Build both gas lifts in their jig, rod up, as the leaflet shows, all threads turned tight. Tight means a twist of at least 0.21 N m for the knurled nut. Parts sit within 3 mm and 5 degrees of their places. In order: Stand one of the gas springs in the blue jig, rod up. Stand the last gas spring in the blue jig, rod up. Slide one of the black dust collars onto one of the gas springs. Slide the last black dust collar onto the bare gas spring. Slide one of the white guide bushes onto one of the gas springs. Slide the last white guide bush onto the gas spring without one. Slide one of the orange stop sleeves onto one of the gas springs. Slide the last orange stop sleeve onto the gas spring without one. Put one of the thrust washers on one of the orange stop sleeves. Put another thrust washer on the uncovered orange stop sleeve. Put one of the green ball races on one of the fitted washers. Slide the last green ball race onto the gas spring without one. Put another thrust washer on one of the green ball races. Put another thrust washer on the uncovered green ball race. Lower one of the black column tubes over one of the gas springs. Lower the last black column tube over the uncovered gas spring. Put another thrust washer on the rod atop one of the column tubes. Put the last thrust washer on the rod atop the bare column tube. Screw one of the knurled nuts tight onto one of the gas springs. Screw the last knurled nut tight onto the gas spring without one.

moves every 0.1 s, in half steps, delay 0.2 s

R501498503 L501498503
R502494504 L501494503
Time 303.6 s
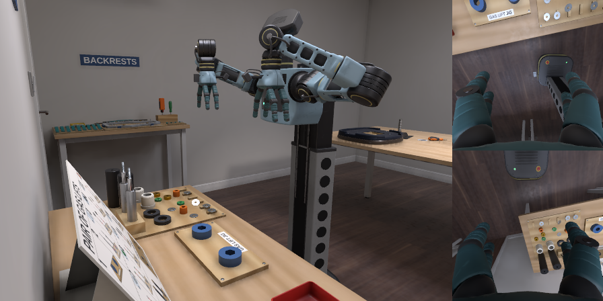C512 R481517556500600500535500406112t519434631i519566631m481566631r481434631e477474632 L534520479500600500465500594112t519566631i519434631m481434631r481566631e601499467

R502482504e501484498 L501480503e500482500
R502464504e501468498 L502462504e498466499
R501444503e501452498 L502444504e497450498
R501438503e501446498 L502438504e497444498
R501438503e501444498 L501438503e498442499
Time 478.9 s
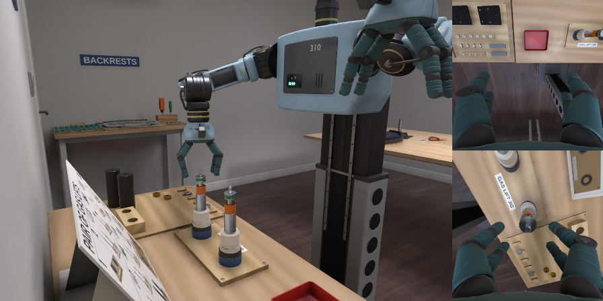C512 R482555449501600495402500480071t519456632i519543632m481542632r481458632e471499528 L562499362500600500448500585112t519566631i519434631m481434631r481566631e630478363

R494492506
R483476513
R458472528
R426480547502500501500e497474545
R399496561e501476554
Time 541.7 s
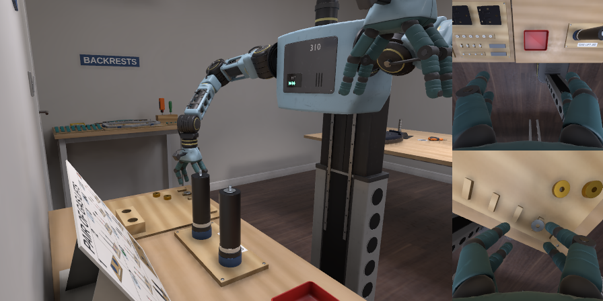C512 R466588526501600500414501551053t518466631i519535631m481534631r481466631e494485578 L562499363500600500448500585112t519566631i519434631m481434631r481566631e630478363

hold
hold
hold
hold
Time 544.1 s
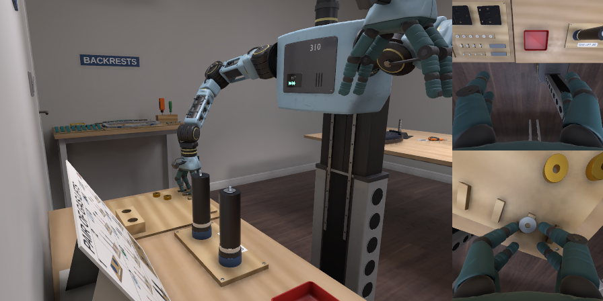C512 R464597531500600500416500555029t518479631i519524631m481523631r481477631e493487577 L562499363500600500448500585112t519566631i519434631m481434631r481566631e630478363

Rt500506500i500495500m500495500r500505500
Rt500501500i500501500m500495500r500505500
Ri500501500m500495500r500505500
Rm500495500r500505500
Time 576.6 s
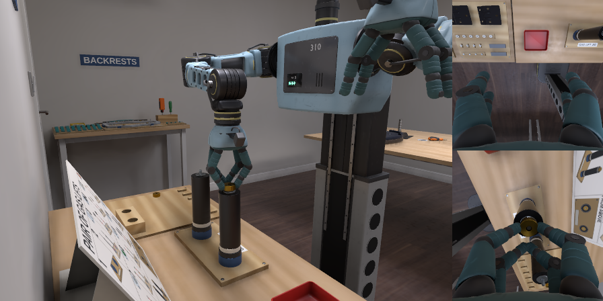C512 R502553417500600500405500468019t518485629i519520630m481503630r481494630e479487489 L562499362500600500448500585112t519566631i519434631m481434631r481566631e630478363

R521498496498636499500
R516498496498608499500
R509498496500570500500
hold
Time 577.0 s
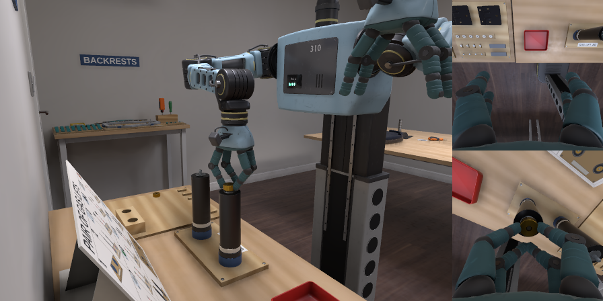C512 R506553416500600500418500557019t518485629i519520630m481503630r481494630e479488488 L562499362500600500448500585112t519566631i519434631m481434631r481566631e630478363

hold
Rt500530482i500454465
hold
hold
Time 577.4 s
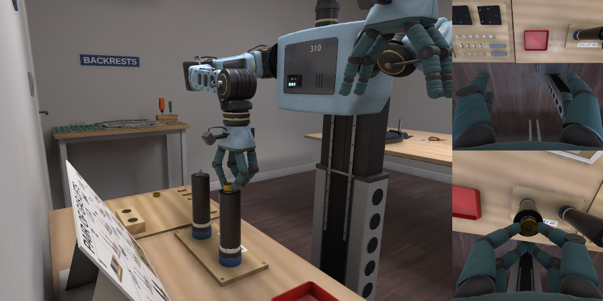C512 R507553416500600500433500574019t518485629i519520630m481503630r481494630e480489487 L562499362500600500448500585112t519566631i519434631m481434631r481566631e630478363

hold
hold
R502496504
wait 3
Rt500516493i500473487m500475483r500525484
R500494504498496499500t500501500i500500499m500499500r500499500
R496494507498476499500t500498500i500502500m500502500r500498500e497488501
R492494509500448500500t500496500i500504500m500504500r500496500
R486496512500408500500t500491500i500508500m500514500r500487500
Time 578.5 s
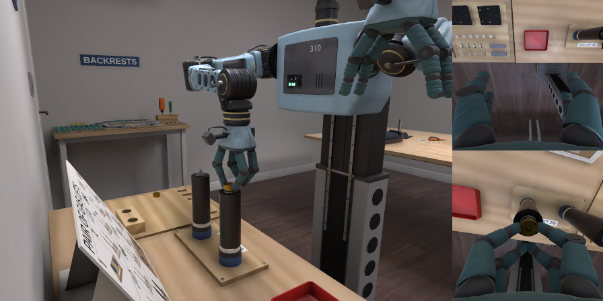C512 R507552416500600500433500574021t518484630i519520630m481504630r481493630e480489487 L562499362500600500448500585112t519566631i519434631m481434631r481566631e630478363

R481498512500376500500t500489500i500510500m500518500r500485500
R478500510500354500500t500493501i500505501m500516501
R475500506500346500500t500500501i500498501m500510500r500493500e495488504
R477498500500342500500i500495501
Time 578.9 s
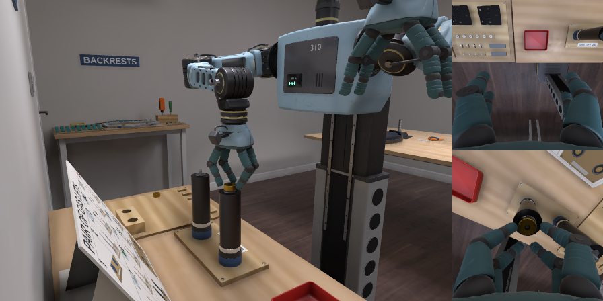C512 R505552417500600500409500541037t518475630i519528630m481515631r481482631e479488489 L562499362500600500448500585112t519566631i519434631m481434631r481566631e630478363

R477498496500340500500
R478498490498340499500
R481498484498340499500e506496490
R488498481500340500500e511492481
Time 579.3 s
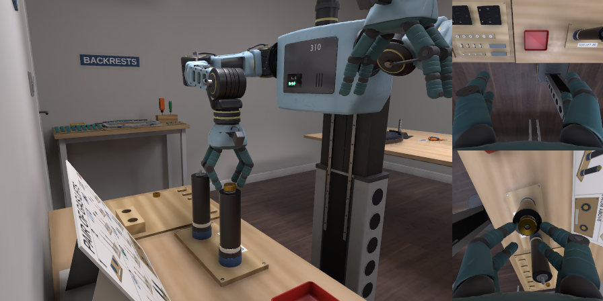C512 R501552417500600500405500469036t518474631i519527631m481524631r481476631e478486489 L562499362500600500448500585112t519566631i519434631m481434631r481566631e630478363

R492498479499338502500e513492478
R497498477499338502500e515492474
R502500478499338502500e516496477
R509500480500340500500e517496475
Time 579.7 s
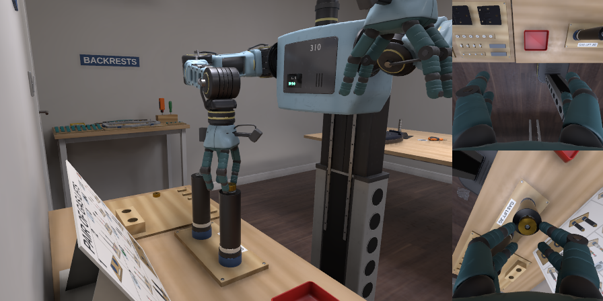C512 R498552414500600500474500403034t518475631i519525631m481525631r481476631e480485487 L562499362500600500448500585112t519566631i519434631m481434631r481566631e630478363

R513498482500340500500
R518498485500340500500
R520498489500340500500
R525498494500340500500e512498488
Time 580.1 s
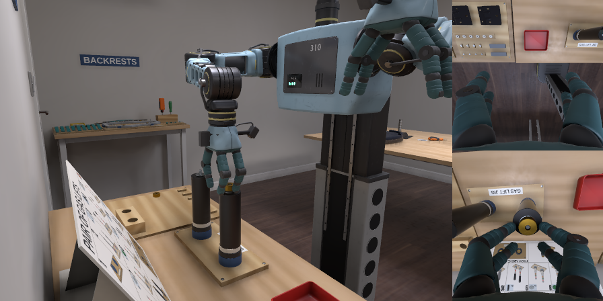C512 R499552410500600500558500419034t518475631i519525631m481525631r481476631e482485484 L562499362500600500448500585112t519566631i519434631m481434631r481566631e630478363

R526500499500340500500e510494487
R526500504500338500500
R525500508498338499500
R522498513498340499500
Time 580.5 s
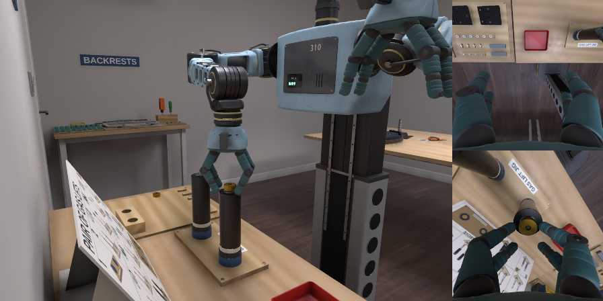C512 R503552408500600500600500493034t518475631i519525631m481525631r481476631e484485482 L562499362500600500448500585112t519566631i519434631m481434631r481566631e630478363

R519498518498340499500e494496506
R516498524499340502500e491494511
R513498526499344502500e490492513
R506498525500364500500e490496513
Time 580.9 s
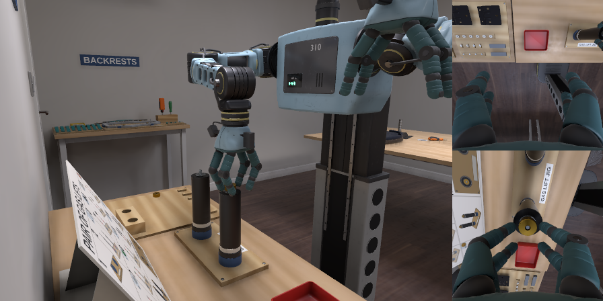C512 R506552409500600500569500572034t518475631i519525631m481525631r481476631e483484482 L562499362500600500448500585112t519566631i519434631m481434631r481566631e630478363

R502500520500392500500e492496509
R501500514500432500500
R499498509500464500500
hold
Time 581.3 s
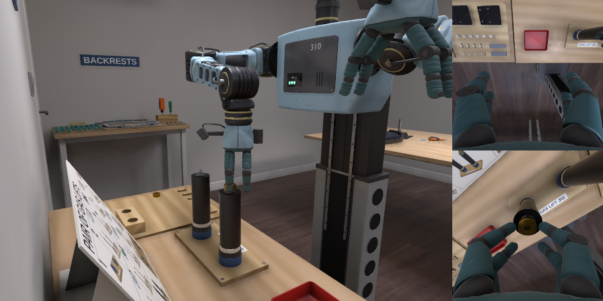C512 R508552413500600500498500600034t518475631i519525631m481525631r481476631e482483484 L562499362500600500448500585112t519566631i519434631m481434631r481566631e630478363

hold
hold
R501500503
Rt500505500i500494500m500495500r500504501
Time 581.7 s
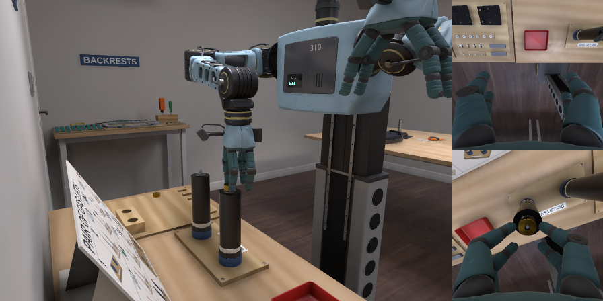C512 R508552413500600500483500598034t518475631i519525631m481525631r481476631e481483485 L562499362500600500448500585112t519566631i519434631m481434631r481566631e630478363

R501502503
R501502503t500505500i500494500m500495500r500504500
Rt500505500i500494500m500495500r500506500
Rt501500500i500499500m500495500r500506500
Ri500499499m500495500
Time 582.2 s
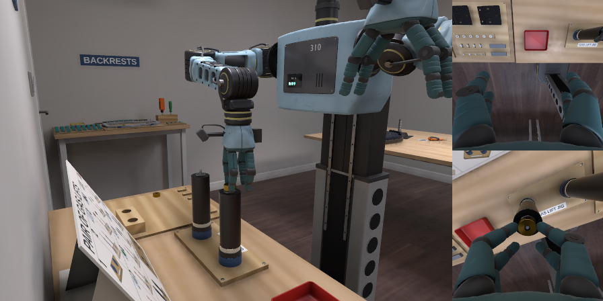C512 R507552413500600500483500598026t518479631i519521632m481521631r481479631e481483485 L562499362500600500448500585112t519566631i519434631m481434631r481566631e630478363

Rm500495500r500505500
Rm500495500r500506500
Rt499501500m500495500r500506500
Rm500495500r500506500
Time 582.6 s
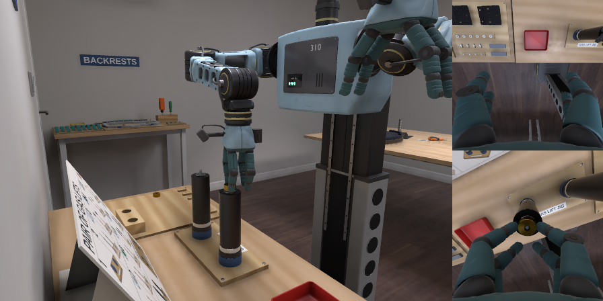C512 R508552413500600500483500599026t519479631i519520631m481515631r481485631e481483485 L562499362500600500448500585112t519566631i519434631m481434631r481566631e630478363

Rm500495500r500506500
Rm500495500r500506500
Ri500499500m500495500
Rt500508497i500490497m500491496r500509495
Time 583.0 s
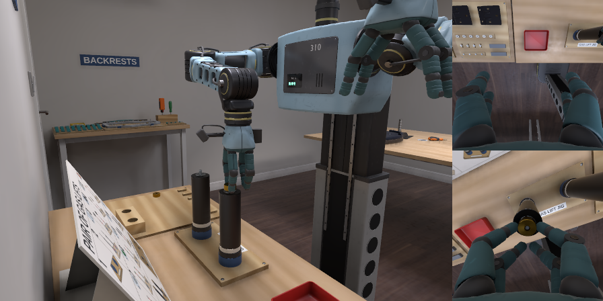C512 R507552413500600500483500599026t518479632i519521631m481509631r481492631e481483485 L562499362500600500448500585112t519566631i519434631m481434631r481566631e630478363

Rt500521491i500470486m500473483r500527482
Rt500532482i500456470m500461465r500540464
R501498498500512500500t500533480i500453464m500458460r500542459
R503498495500536500500
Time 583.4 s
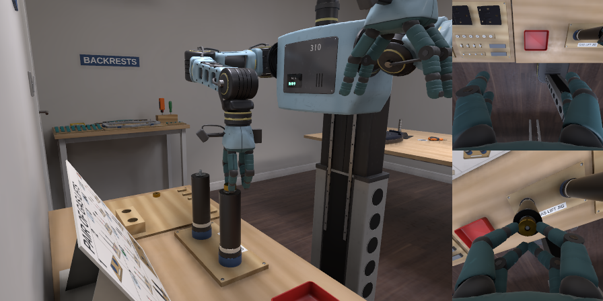C512 R507552413500600500483500599022t518481630i519519631m481506631r481495631e481483485 L562499362500600500448500585112t519566631i519434631m481434631r481566631e630478363

R503498488500572500500t501531482
R499498483499610502500
R493498480499636502500e513502487
R488498481499652502500e512498484
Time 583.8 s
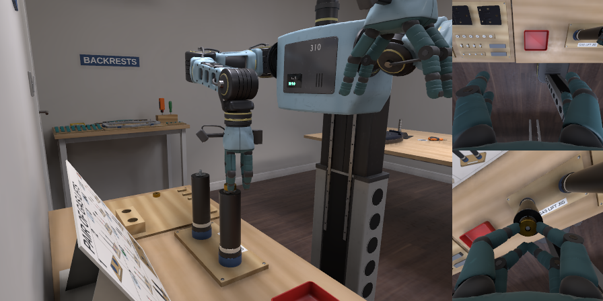C512 R508553413500600500493500600019t518483629i519518631m481505630r481496630e482484484 L562499362500600500448500585112t519566631i519434631m481434631r481566631e630478363

R484498484497658501500
R479498488497660501500
R476496493498660499500
R475498499500660500500e500500500
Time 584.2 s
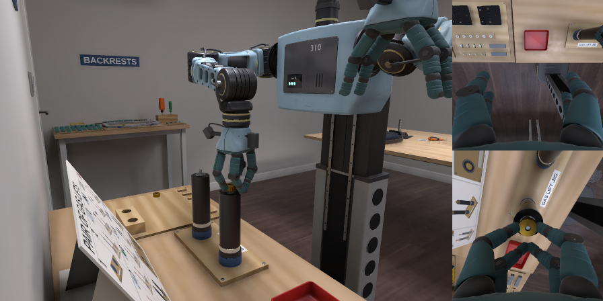C512 R506553409500600500569500572019t519483629i519518631m481505630r481496630e484484481 L562499362500600500448500585112t519566631i519434631m481434631r481566631e630478363

R475498504500660500500
R476498509499660502500
R479498516499660502500
R481498521500660500500e487500518
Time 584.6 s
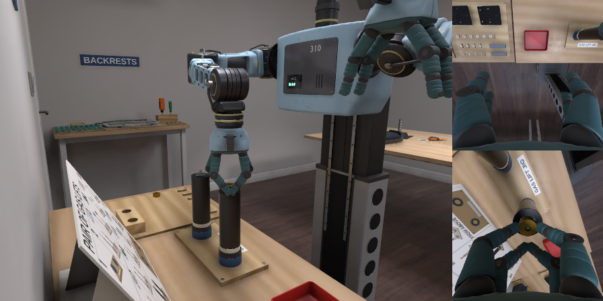C512 R502553408501600500600499493019t519483629i519518631m481505630r481496630e484485482 L562499362500600500448500585112t519566631i519434631m481434631r481566631e630478363

R485498526500662500500
R491498527501662498500t499531483i500453463
R497498528501660498500
R502498529501660498500e489500514
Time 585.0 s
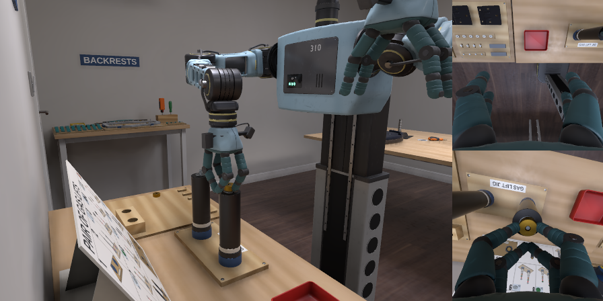C512 R499553410500600499558499419019t519483629i519518631m481505630r481496630e481485485 L562499362500600500448500585112t519566631i519434631m481434631r481566631e630478363

R507498527502660501500
R513498526502660501500
R516498524500660500500
R521498519501662498500e497506505
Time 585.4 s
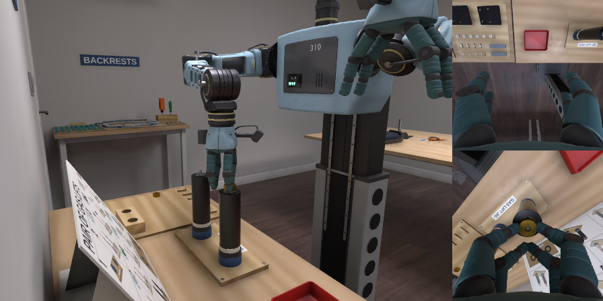C512 R499553414500600499485499401019t518483629i519518631m481505630r481496630e479486488 L562499362500600500448500585112t519566631i519434631m481434631r481566631e630478363

R524498514501662498500
R527498509501662498500
R527498505500660500500
R527498497498660499500e509510489
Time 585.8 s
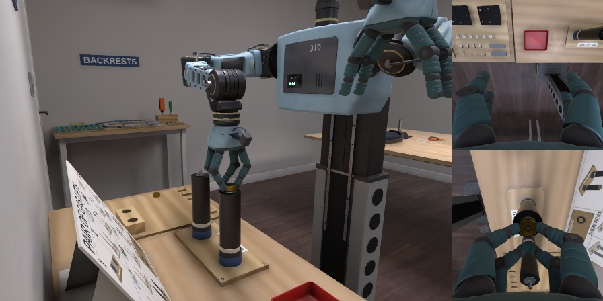C512 R501553417500600500409500459019t518483629i519518631m481505630r481496630e478487489 L562499362500600500448500585112t519566631i519434631m481434631r481566631e630478363

R525498494498648499500
R518498492498624499500
R513498494500588500500
R508498498500552500500
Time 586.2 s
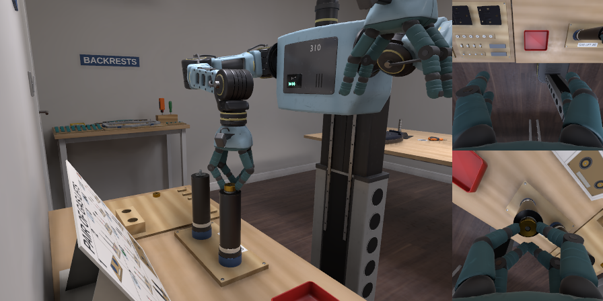C512 R505553417500600500410500543019t518483629i519518631m481505630r481496630e479488488 L562499362500600500448500585112t519566631i519434631m481434631r481566631e630478363

hold
R503498502498508499500
hold
hold
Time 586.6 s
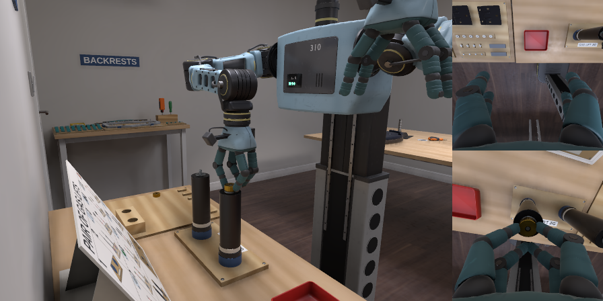C512 R507553415499600500433499574019t518483629i519518631m481505630r481496630e481489487 L562499362500600500448500585112t519566631i519434631m481434631r481566631e630478363

R501496503t501524489i500461475m500466473r500535472
R501494503500496500500t500508497i500485494m500487493r500514493
R496494507500476500500t500499500i500501500m500501500r500499500
R489496510500448500500t500497500i500503500m500503500r500497500
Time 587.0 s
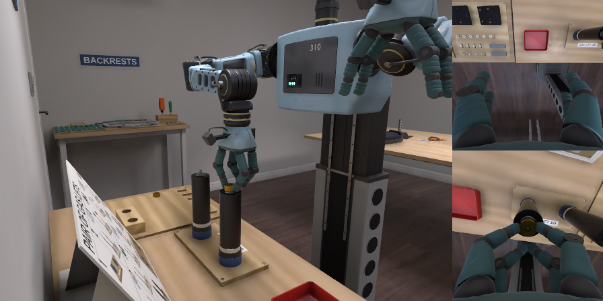C512 R507553415500600500433500574019t518483630i519518631m481505630r481496630e481489487 L562499362500600500448500585112t519566631i519434631m481434631r481566631e630478363

R483496513498408499500t500496500i500504500m500504500r500495500e489490514
R480498514498376499500t500491500i500508500m500516500r500483500e489488514
R477498512500354500500t500489501i500508500m500516501r500483501e491488511
R475500506500344500500t501495501i500503500r500486500e495488504
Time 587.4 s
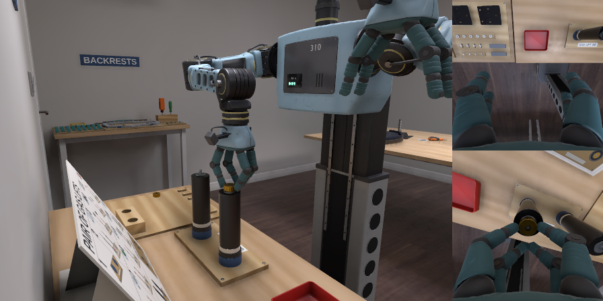C512 R506552416500600500422500563026t518480630i519522631m481508630r481493631e480489488 L562499362500600500448500585112t519566631i519434631m481434631r481566631e630478363

R475498499500340500500t501503501i500498500e498488499
R476500493500340500500m500503500e501488494
R478498490500340500500
R483498485499338502500t500501500
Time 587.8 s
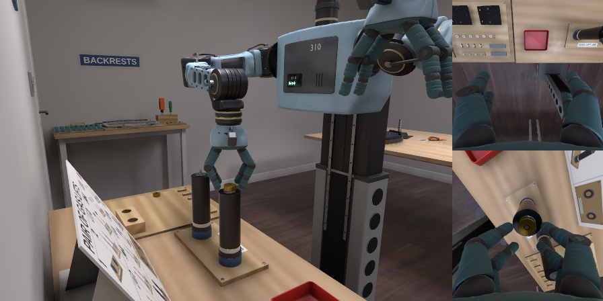C512 R502552417500600500400500490041t518471631i519528631m481523631r481477631e478487490 L562499363500600500448500585112t519566631i519434631m481434631r481566631e630478363

R487498483500338500500
R493498480500338500500e513496482
R497500477500340500500e516494477
R502498478499340502500e516494477
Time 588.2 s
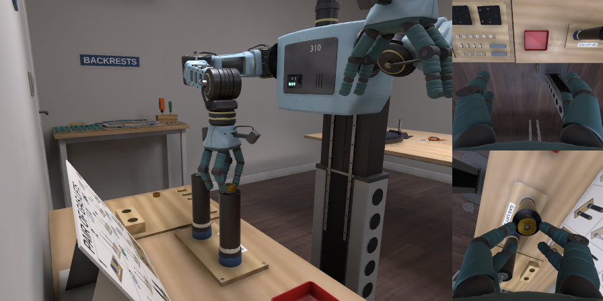C512 R499552415500600500454500411034t519475631i519525631m481525631r481475631e479486488 L562499362500600500448500585112t519566631i519434631m481434631r481566631e630478363

R508500479499340502500e517496475
R513498482500338500500e517496475
R518498485500338500500
R522498487500338500500
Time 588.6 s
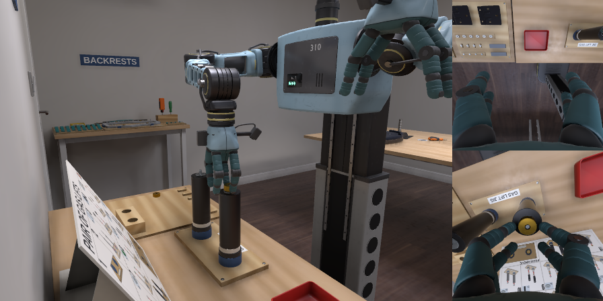C512 R498552411500600500539500408034t519475631i519525631m481525631r481475631e481485485 L562499362500600500448500585112t519566631i519434631m481434631r481566631e630478363

R525498494498340499500
R526500499500340500500e510496487
R526500506500340500500
R524498510499340502500
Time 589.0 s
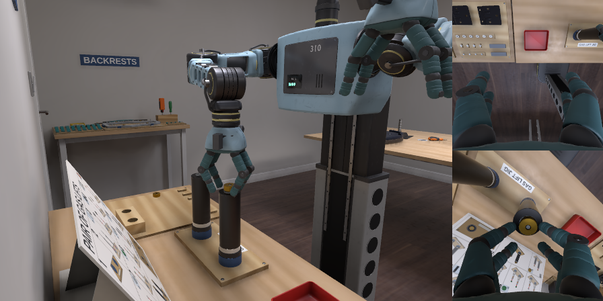C512 R501552408500600500596500472034t519475631i519525631m481525631r481475631e483485482 L562499362500600500448500585112t519566631i519434631m481434631r481566631e630478363

R522498513500340500500
R519498518500340500500e495494509
R515498523500338500500e492492509
R513498526500342500500e489494514
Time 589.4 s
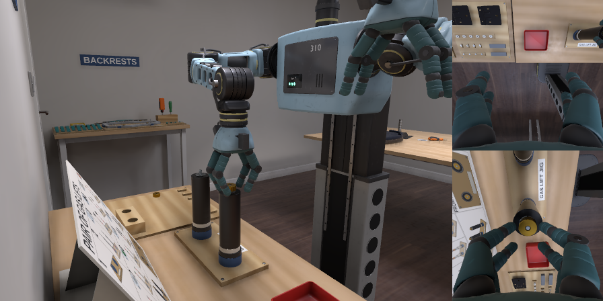C512 R505552409500600500583500556034t519475631i519525631m481525631r481475631e484485482 L562499362500600500448500585112t519566631i519434631m481434631r481566631e630478363

R506500525500364500500e489498514
R502500520500392500500e492498509
R501500514500432500500
R499498509500464500500
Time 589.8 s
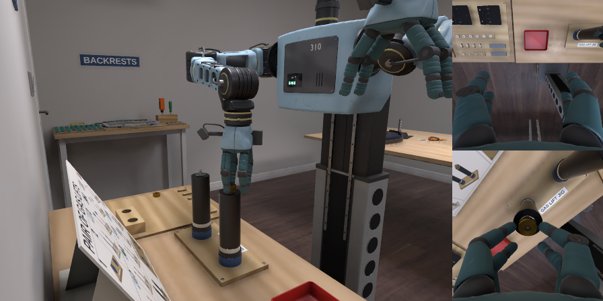C512 R507552412500600500512500599034t519475631i519525631m481525631r481475631e482484483 L562499362500600500448500585112t519566631i519434631m481434631r481566631e630478363

R501498505
hold
hold
hold
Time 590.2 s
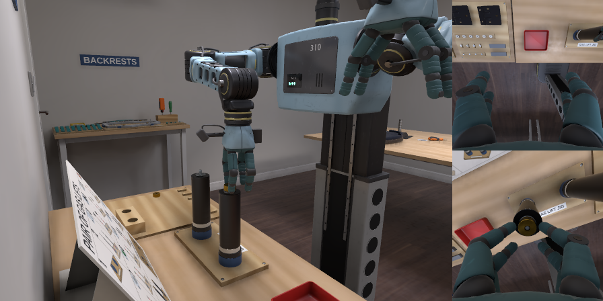C512 R507552413500600500482500598034t519475631i519525631m481525631r481475631e481483484 L562499362500600500448500585112t519566631i519434631m481434631r481566631e630478363

R501502503t500505500i500495500m500495500r500505500
hold
R499502502t500505500i500495500m500495500
Rt500505500i500495500m500495500r500505500
R501500503t500500499i500501500m500495500r500505500
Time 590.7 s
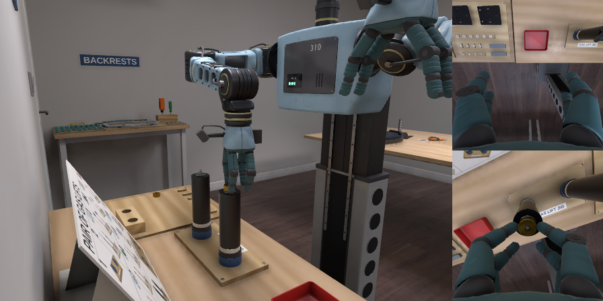C512 R507553413500600500482500598026t519479631i519521631m481521631r481479631e481483484 L562499362500600500448500585112t519566631i519434631m481434631r481566631e630478363

Rm500495500r500505500
Rt500499500m500495500r500505500
Ri500499500m500495500r500505500
Rm500495500r500505500
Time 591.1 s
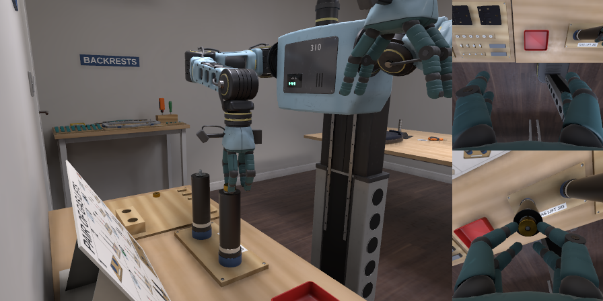C512 R507553413500600500482500598027t519479631i519522631m481516631r481483631e481484484 L562499362500600500448500585112t519566631i519434631m481434631r481566631e630478363

Rm500495500r500505500
Rm500495500r500505500
Rm500495500r500505500
Rm500495500r500505500
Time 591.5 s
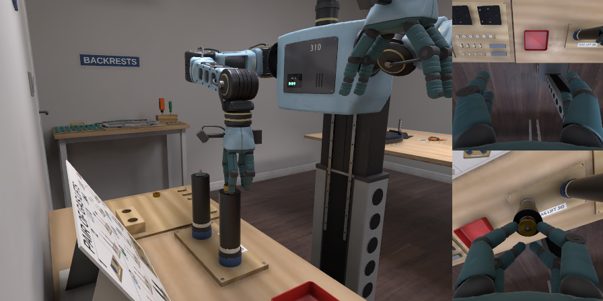C512 R507553413500600500482500598027t519479632i519522631m481510631r481490631e481484484 L562499362500600500448500585112t519566631i519434631m481434631r481566631e630478363

Rt500502499i500498499m500498499r500501499
Rt500516494i500477491m500480488r500519489
R501500503500504500500t500528486i500460477m500465472r500535473
R503500499500524500500t500534479i500452464m500458459r500542460
R503498495500552500500t500531483i500455468m500461464r500540465
